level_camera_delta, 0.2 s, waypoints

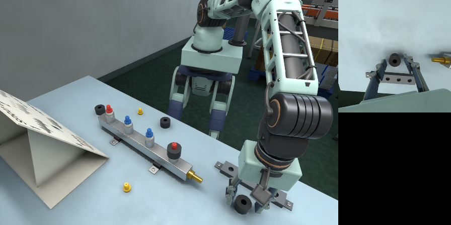R 202 461 221, 1 100 0, -96 1 28, 58. Base. Camera 496, 2 63 77, 100 -3 0

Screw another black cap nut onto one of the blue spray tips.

R500508500500500500500
